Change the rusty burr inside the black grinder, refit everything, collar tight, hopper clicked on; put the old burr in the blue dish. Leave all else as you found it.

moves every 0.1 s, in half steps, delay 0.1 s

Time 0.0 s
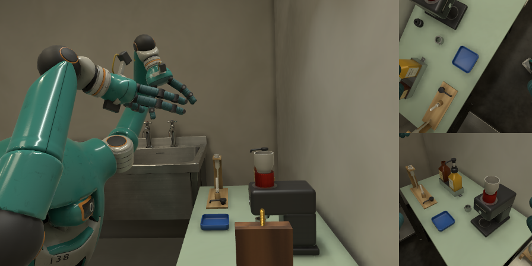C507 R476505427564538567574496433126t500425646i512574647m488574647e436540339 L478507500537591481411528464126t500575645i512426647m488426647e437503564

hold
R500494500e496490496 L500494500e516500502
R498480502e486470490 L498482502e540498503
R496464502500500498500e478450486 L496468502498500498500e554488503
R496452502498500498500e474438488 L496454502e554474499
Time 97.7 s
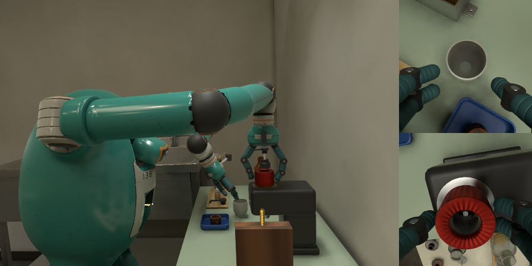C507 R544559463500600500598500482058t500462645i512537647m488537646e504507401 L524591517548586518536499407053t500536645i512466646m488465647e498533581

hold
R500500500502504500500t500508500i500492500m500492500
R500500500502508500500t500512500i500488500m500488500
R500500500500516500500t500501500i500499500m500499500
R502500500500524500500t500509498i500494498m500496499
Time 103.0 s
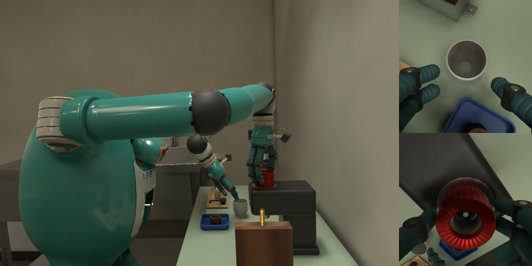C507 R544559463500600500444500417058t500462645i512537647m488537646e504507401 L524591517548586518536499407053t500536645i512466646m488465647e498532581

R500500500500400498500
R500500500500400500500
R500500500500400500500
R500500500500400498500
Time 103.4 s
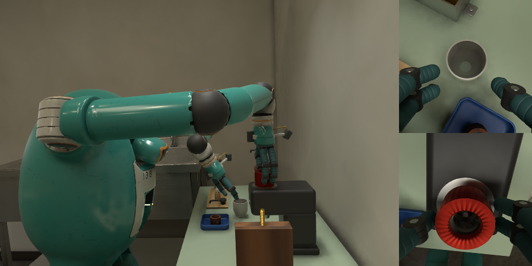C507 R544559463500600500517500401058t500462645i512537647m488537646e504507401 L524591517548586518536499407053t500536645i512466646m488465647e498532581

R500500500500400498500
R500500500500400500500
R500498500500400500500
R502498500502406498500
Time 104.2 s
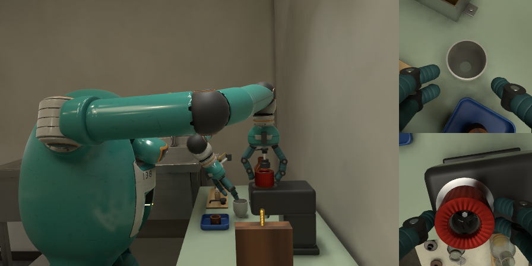C507 R544559463500600501598500482058t500462645i512537647m488537646e504507401 L524591517548586518536499407053t500536645i512466646m488465647e498532581

R500498500500504500500t500504500i500496500m500496500
R500498500500510500500t500512500i500488500m500488500
R500500500500516500500t500508499i500493499m500494499
R500500500500524500500t500519495i500487497m500487497
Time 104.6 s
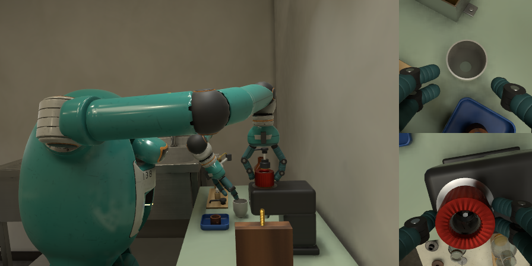C507 R544559463500600500598500479051t500465645i512533647m488533647e504507401 L524591517548586518536499407053t500536645i512466646m488465647e498532581

R500500500500542500500t500531489i500479494m500478494
R502500500500562500500t500534487i500475492m500475492
R502500500500582502500t500536486i500472491m500472491
R502500500500598502500
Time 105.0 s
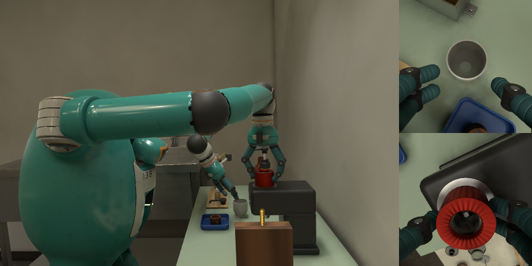C507 R544559463500600500586500449047t500467645i512531646m488532646e503507401 L524591518548586518536499407053t500536645i512466646m488465647e498532581

R502500500500606502500
R502500500500608500500
R500500498500606500500
R500500498500608502500e502506500
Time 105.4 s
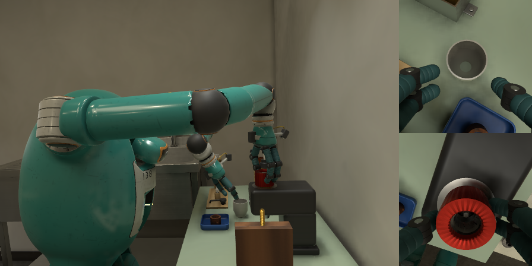C507 R544560463501600500526500403047t500467645i512531646m488531646e504507401 L524591517548586518536499407053t500536645i512466646m488465647e498532581

R502500498500608502500
R500500498500606502500
R500500498500606502500
R500500500500608502500
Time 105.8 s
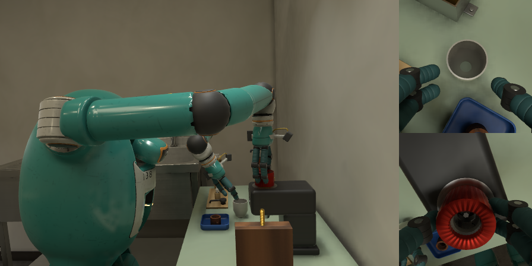C507 R544560463500600500447500415047t500467645i512531646m488531646e504508401 L524591518548586518536499407053t500536645i512466646m488465647e499533581

R500500500500608500500
R500500500500606500500
R500500500500606502500
R500500500500608502500
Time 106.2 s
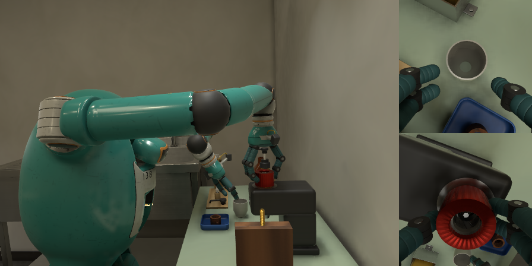C507 R545560463500600499402500480047t500467645i512531646m488531646e504508401 L524591517548586518536499407053t500536645i512466646m488465647e499533581

R500500500500606502500
R500498500500602500500
R500498500500590500500
R500500500502572502500
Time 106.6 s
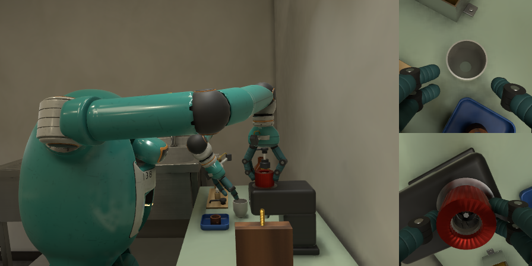C507 R545560463500600499418501557047t500467645i512531646m488532646e504507401 L524591517548586518536499407053t500536645i512466646m488465647e499533581

R500500500502556502500
R500498500500548500500
R500498502500538500500
R500500500500530502500
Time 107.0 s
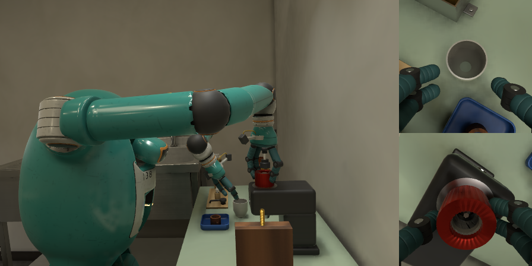C507 R544560463500600499453500588047t500468645i512531646m488532646e504507401 L524591517548586518536499407053t500536645i512466646m488465647e499533581

R500498500502524502500
R500498500502518500500
R500498500500516500500
R500498502500516500500e500508502
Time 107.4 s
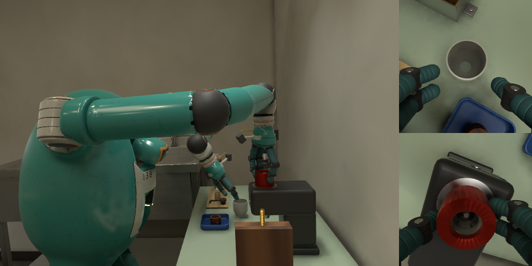C507 R544560463500600500470500595047t500468645i512531646m488532646e504507401 L524591517548586518536499407053t500536645i512466646m488465647e499533581

R500498502502512500500
R500498500502508500500
R500498500500508500500
R500498502500508500500
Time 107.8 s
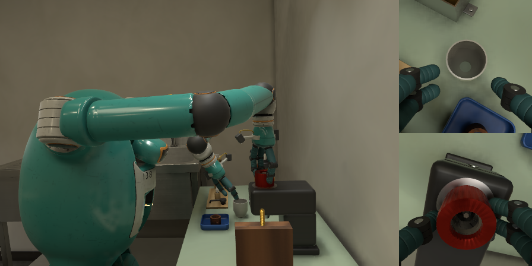C507 R544560463500600500478500597047t500468645i512531646m488532646e504508401 L524591517548586518536499407053t500536645i512466646m488465647e499533581

R500498502502508500500
R500498500502506500500
R500498500500506500500
R500498502500508500500
